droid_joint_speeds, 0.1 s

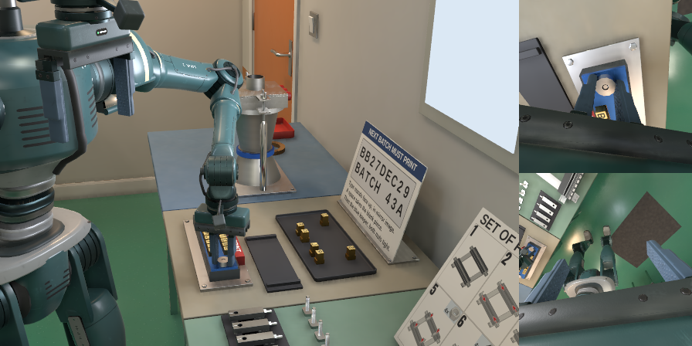R joints 151 41 -119 103 -45 97 -127, 370 -192 520, 0 0 -100, 0 -100 0, 110. L joints 42 72 -85 128 -129 68 -13, 266 281 53, 0 0 -100, -97 -23 0, 25. Torso joints 494. Base. Camera 887 -752 749, -42 82 -38, 89 46 0

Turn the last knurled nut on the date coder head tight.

[0.00, 0.00, 0.00, 0.00, 0.00, 0.00, 0.00, 0.00, 0.03, 0.00, -0.03, 0.00, 0.00, -0.01, -0.43, 0.82, 0.000, 0.000, 0.000, 0.00]
